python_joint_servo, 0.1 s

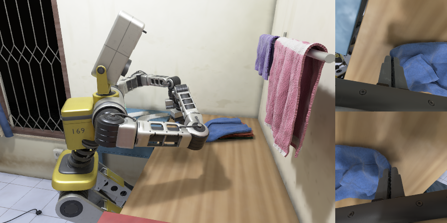R joints 79 3 -71 95 -107 103 164, 397 71 72, 12 9 -99, -97 -21 -14, 3. L joints 91 58 -84 119 -89 89 139, 402 206 71, 10 -8 -99, 97 -21 12, 3. Torso joints 248. Base. Camera 69 -918 563, 22 91 -36, 97 -24 1
right.servo_j([1.371, 0.057, -1.243, 1.657, -1.874, 1.806, 2.858])
right.gripper.move(0.003)
left.servo_j([1.595, 1.009, -1.470, 2.072, -1.553, 1.553, 2.423])
left.gripper.move(0.003)
torso.move(0.248)
base.move(0.000, 0.000, 0.000)

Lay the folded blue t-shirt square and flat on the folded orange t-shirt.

right.servo_j([1.422, 0.061, -1.232, 1.640, -1.860, 1.803, 2.849])
left.servo_j([1.629, 0.990, -1.445, 2.033, -1.533, 1.577, 2.415])
torso.move(0.247)
